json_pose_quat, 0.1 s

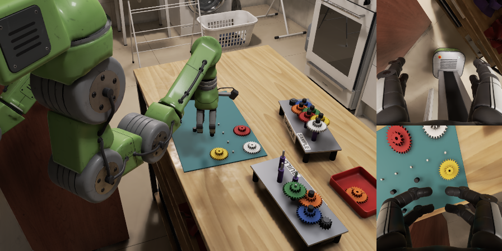R 509 -234 90, 0 -1 -100, -93 -36 1, 21, tips 18 -19 130, 18 18 130, -18 18 130, -18 -18 130. L 363 139 106, 0 0 -100, 0 -100 0, 126, tips 18 74 147, 18 -74 147, -18 -74 147, -18 74 147. Base. Camera -285 -589 762, 70 37 -61, 44 -90 -4
{"right": {"position": [0.509, -0.234, 0.090], "rotation": [0.005, 0.823, -0.567, 0.000], "gripper": 0.021, "thumb": [0.018, -0.019, 0.130], "index": [0.018, 0.018, 0.130], "middle": [-0.018, 0.018, 0.130], "ring": [-0.018, -0.018, 0.130]}, "left": {"position": [0.363, 0.139, 0.106], "rotation": [0.001, -1.000, 0.000, 0.001], "gripper": 0.126, "thumb": [0.018, 0.074, 0.147], "index": [0.018, -0.074, 0.147], "middle": [-0.018, -0.074, 0.147], "ring": [-0.018, 0.074, 0.147]}, "base": [0.000, 0.000, 0.000]}

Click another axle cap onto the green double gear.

{"right": {"position": [0.532, -0.188, 0.077], "rotation": [-0.001, 0.857, -0.516, 0.003], "gripper": 0.022, "thumb": [0.018, -0.019, 0.131], "index": [0.018, 0.019, 0.131], "middle": [-0.018, 0.019, 0.131], "ring": [-0.018, -0.019, 0.131]}, "left": {"rotation": [0.000, -1.000, 0.000, 0.000]}}
